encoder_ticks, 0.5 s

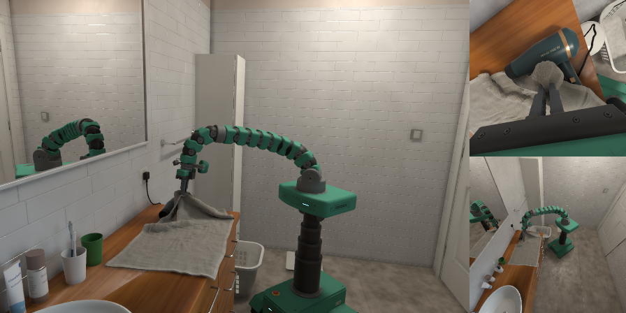R joints 53 23 -23 2 15 29 -129, 731 -211 308, 14 -4 -99, -84 -54 -10, 8. Torso joints 276. Camera 1345 1153 799, -55 -81 -20, -83 55 3
2648,2305,1784,2074,2218,2382,579,8,276

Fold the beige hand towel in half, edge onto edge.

2731,2263,1747,2113,2337,2353,524,23,276
